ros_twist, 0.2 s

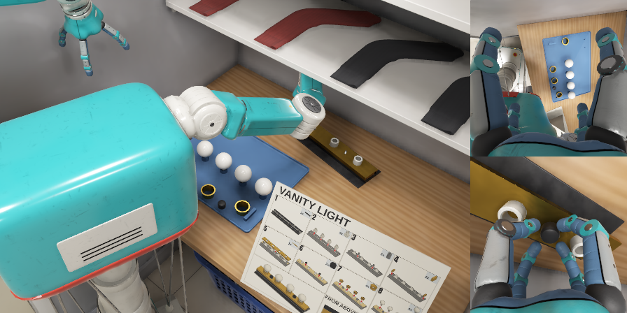R 219 -763 55, 0 -1 -100, 99 -13 0, 32, tips 0 -23 123, 23 0 123, 0 23 123, -23 0 123. L 272 -140 510, 32 -19 -93, 78 -50 37, 126, tips 0 73 123, 73 0 123, 0 -73 123, -73 0 123. Base. Camera -698 70 1157, 58 -36 -73, -51 -86 2

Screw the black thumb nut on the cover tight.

right_twist: {linear: {x: -0.001, y: -0.002, z: 0.003}, angular: {x: 0.02, y: 0.07, z: 1.94}}
right_gripper: {position: 0.032}
right_thumb: {thumb_x: 0.000, thumb_y: 0.000, thumb_z: 0.000}
right_index: {index_x: 0.000, index_y: 0.000, index_z: 0.000}
right_middle: {middle_x: 0.000, middle_y: 0.000, middle_z: 0.000}
right_ring: {ring_x: 0.000, ring_y: 0.000, ring_z: 0.000}
left_twist: {linear: {x: 0.000, y: 0.000, z: 0.000}, angular: {x: 0.00, y: 0.00, z: 0.00}}
left_gripper: {position: 0.126}
left_thumb: {thumb_x: 0.000, thumb_y: 0.000, thumb_z: 0.000}
left_index: {index_x: 0.000, index_y: 0.000, index_z: 0.000}
left_middle: {middle_x: 0.000, middle_y: 0.000, middle_z: 0.000}
left_ring: {ring_x: 0.000, ring_y: 0.000, ring_z: 0.000}
cmd_vel: {linear: {x: 0.000, y: 0.000}, angular: {z: 0.00}}
